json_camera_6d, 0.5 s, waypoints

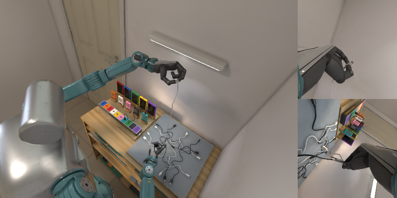R 92 288 959, 81 -15 56, -51 -64 57, 0, tips 15 43 125, 17 52 126, 7 43 64. L 115 -62 607, 32 85 -42, -91 41 12, 1, tips 18 -34 107, 19 -55 109, 6 -46 62. Base. Camera 1843, 9 -70 -71
{"right": {"position": [0.092, 0.288, 0.959], "rotation": [-0.279, 0.751, 0.599, -0.511, -0.644, 0.569], "gripper": 0.000, "thumb": [0.015, 0.043, 0.125], "index": [0.017, 0.052, 0.126], "middle": [0.007, 0.043, 0.064]}, "left": {"position": [0.115, -0.062, 0.607], "rotation": [-0.275, -0.337, -0.901, -0.905, 0.406, 0.124], "gripper": 0.001, "thumb": [0.018, -0.034, 0.107], "index": [0.019, -0.055, 0.109], "middle": [0.006, -0.046, 0.062]}, "base": [0.000, 0.000, 0.000]}

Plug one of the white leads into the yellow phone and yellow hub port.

{"right": {"position": [0.084, 0.298, 0.952], "rotation": [-0.279, 0.751, 0.599, -0.511, -0.644, 0.569], "gripper": 0.000, "thumb": [0.017, 0.065, 0.116], "index": [0.021, 0.029, 0.116], "middle": [0.007, 0.045, 0.062]}, "left": {"position": [0.115, -0.063, 0.607], "rotation": [-0.275, -0.337, -0.901, -0.905, 0.406, 0.124], "gripper": 0.000, "thumb": [0.019, -0.045, 0.100], "index": [0.021, -0.046, 0.104], "middle": [0.006, -0.046, 0.062]}, "base": [0.000, 0.000, 0.000]}
